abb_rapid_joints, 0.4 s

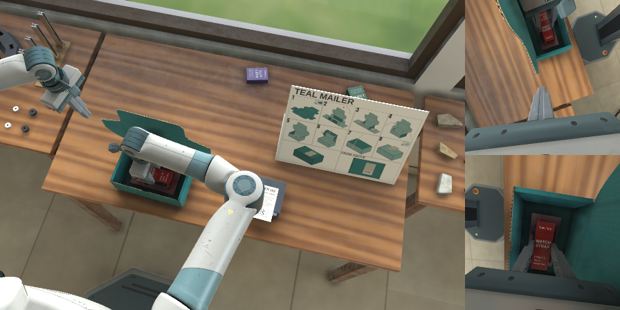R joints 81 16 -93 99 81 -86 -7, 558 3 60, 0 0 -100, 100 1 0, 44. L joints 103 43 -101 95 104 -82 -49, 640 233 219, 0 -12 -99, -99 17 -2, 0. Torso joints 682. Base. Camera 198 -385 1368, 35 11 -93, 29 -96 0
T_ROB_R: MoveAbsJ [81.3,16.1,-93.3,99.4,80.6,-85.8,-6.7], vmax, fine, tool0;
T_ROB_R: g_MoveTo 43.5;
T_ROB_L: MoveAbsJ [103.5,42.6,-101.1,95.3,103.6,-81.7,-48.6], vmax, fine, tool0;
T_ROB_L: g_MoveTo 0.0;
Set_torso [681.8];
Set_base [0.0,0.0,0.0];

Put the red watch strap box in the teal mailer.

T_ROB_R: MoveAbsJ [81.0,16.4,-93.2,99.4,80.6,-85.4,-7.0], vmax, fine, tool0;
T_ROB_R: g_MoveTo 58.5;
Set_base [-0.1,0.0,0.0];
